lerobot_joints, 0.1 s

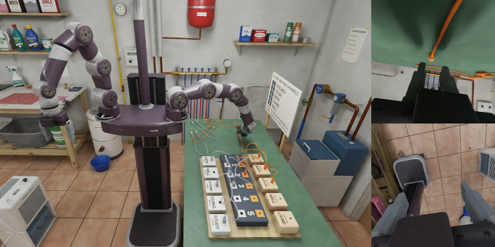R joints 31 -1 12 129 0 39 -31, 284 -323 319, 0 0 -100, 0 -100 0, 94. L joints 105 77 13 65 -81 48 -35, -225 634 49, -76 -1 -66, 1 -100 1, 27. Torso joints 899. Base. Camera 1059 228 823, -88 1 -48, 0 100 1
{"right_j1.pos": 31.2, "right_j2.pos": -0.5, "right_j3.pos": 12.1, "right_j4.pos": 129.2, "right_j5.pos": 0.0, "right_j6.pos": 39.1, "right_j7.pos": -31.2, "right_grip.pos": 100, "left_j1.pos": 104.5, "left_j2.pos": 76.8, "left_j3.pos": 12.7, "left_j4.pos": 65.0, "left_j5.pos": -80.7, "left_j6.pos": 48.0, "left_j7.pos": -34.6, "left_grip.pos": 29, "t1.pos": 899.1, "forward.pos": 0.0, "left.pos": 0.0, "turn_left.pos": 0.0}

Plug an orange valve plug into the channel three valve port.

{"right_j1.pos": 31.1, "right_j2.pos": -0.6, "right_j3.pos": 12.1, "right_j4.pos": 129.3, "right_j5.pos": 0.0, "right_j6.pos": 39.1, "right_j7.pos": -31.1, "right_grip.pos": 100, "left_j1.pos": 105.3, "left_j2.pos": 79.9, "left_j3.pos": 12.0, "left_j4.pos": 61.8, "left_j5.pos": -82.4, "left_j6.pos": 50.0, "left_j7.pos": -34.4, "left_grip.pos": 29, "t1.pos": 899.0, "forward.pos": 0.1, "left.pos": 0.0, "turn_left.pos": 0.0}
